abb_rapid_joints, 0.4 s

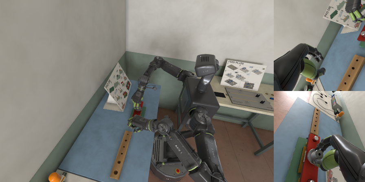R joints 101 29 -98 106 94 -48 9, 431 30 989, -1 0 -100, 34 94 0, 22, tips 14 27 124, 25 65 126, 5 65 124, -10 41 57, -21 41 52. L joints 90 92 -67 134 76 -55 13, 421 310 1102, 43 10 -90, -79 52 -32, 24, tips 15 -27 124, 24 -66 125, 6 -67 125, -10 -41 66, -21 -39 60. Torso joints 399. Base. Camera 363 718 1758, 10 -75 -66, -98 -18 6
T_ROB_R: MoveAbsJ [100.5,28.8,-97.6,106.3,93.7,-48.3,8.7], vmax, fine, tool0;
T_ROB_R: g_MoveTo 22.3;
T_ROB_R: Set_thumb [13.9,27.4,124.1];
T_ROB_R: Set_index [25.4,64.8,125.6];
T_ROB_R: Set_middle [5.3,64.6,124.3];
T_ROB_R: Set_ring [-9.6,41.1,57.1];
T_ROB_R: Set_little [-21.4,40.7,51.9];
T_ROB_L: MoveAbsJ [89.6,92.3,-67.3,134.1,76.3,-54.5,13.0], vmax, fine, tool0;
T_ROB_L: g_MoveTo 24.1;
T_ROB_L: Set_thumb [15.0,-27.3,124.2];
T_ROB_L: Set_index [24.2,-65.9,125.4];
T_ROB_L: Set_middle [6.3,-66.8,125.2];
T_ROB_L: Set_ring [-9.7,-40.5,66.4];
T_ROB_L: Set_little [-21.0,-39.4,59.6];
Set_torso [398.8];
Set_base [0.0,0.0,0.0];

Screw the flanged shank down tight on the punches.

T_ROB_R: MoveAbsJ [104.1,24.0,-99.7,115.3,66.5,-63.6,69.0], vmax, fine, tool0;
T_ROB_R: g_MoveTo 7.3;
T_ROB_R: Set_thumb [18.9,56.4,113.1];
T_ROB_R: Set_index [21.4,47.8,119.5];
T_ROB_R: Set_middle [5.3,52.6,119.3];
T_ROB_R: Set_ring [-10.6,42.0,56.4];
T_ROB_R: Set_little [-21.4,41.5,51.4];
T_ROB_L: MoveAbsJ [89.5,92.2,-67.3,134.1,76.2,-54.5,13.1], vmax, fine, tool0;
T_ROB_L: g_MoveTo 24.0;
T_ROB_L: Set_thumb [15.0,-27.0,124.2];
T_ROB_L: Set_index [24.2,-66.4,125.5];
T_ROB_L: Set_middle [6.3,-67.5,125.3];
T_ROB_L: Set_ring [-9.8,-40.6,65.6];
T_ROB_L: Set_little [-20.7,-39.4,59.8];
Set_base [0.0,-0.1,0.0];
